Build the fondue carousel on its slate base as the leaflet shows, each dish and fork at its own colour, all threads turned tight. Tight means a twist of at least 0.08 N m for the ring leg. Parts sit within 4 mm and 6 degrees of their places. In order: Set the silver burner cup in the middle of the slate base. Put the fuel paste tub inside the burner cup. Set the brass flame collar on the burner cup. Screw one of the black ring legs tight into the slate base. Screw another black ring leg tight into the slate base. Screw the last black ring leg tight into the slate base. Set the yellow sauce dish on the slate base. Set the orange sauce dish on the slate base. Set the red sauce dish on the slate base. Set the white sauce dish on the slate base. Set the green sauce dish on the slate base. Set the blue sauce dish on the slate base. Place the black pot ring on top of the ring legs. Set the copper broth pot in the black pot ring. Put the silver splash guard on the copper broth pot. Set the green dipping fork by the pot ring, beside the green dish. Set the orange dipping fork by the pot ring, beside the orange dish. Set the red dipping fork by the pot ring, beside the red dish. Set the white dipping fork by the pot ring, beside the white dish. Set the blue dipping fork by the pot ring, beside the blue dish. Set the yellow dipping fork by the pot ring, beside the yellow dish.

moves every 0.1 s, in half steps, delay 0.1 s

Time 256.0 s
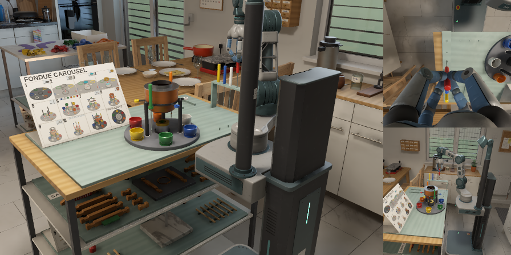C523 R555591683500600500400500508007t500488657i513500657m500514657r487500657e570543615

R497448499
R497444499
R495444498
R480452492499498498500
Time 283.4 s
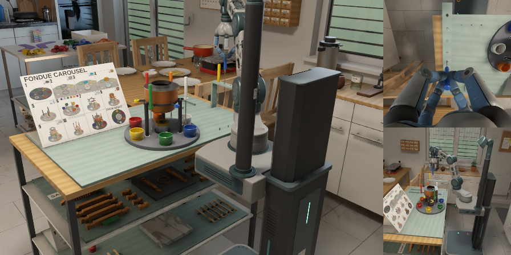C523 R542592699500600500400500508007t500487656i513500657m500513656r487500656e553547631

R499488498
R498474496501500502500
R497458495503500501500
R499448494
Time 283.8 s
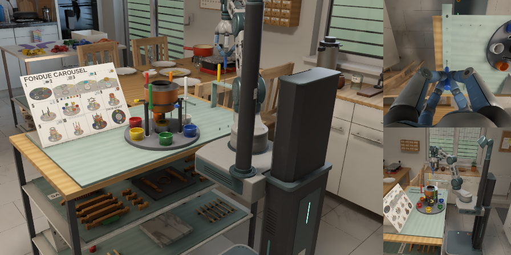C523 R542589699500600500400499508007t500487656i513500657m500513656r487500656e553547631

R499444494502500499500
R498448492503500501500
R489458478
R480470459500498500500
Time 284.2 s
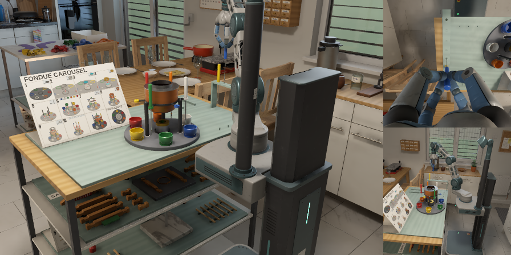C523 R541578697499600502400499508007t500487656i513500657m500513656r487500656e552548634

R467482432499492498500
R454492409497480499500
R446498393497462499500
R442502390497444499500
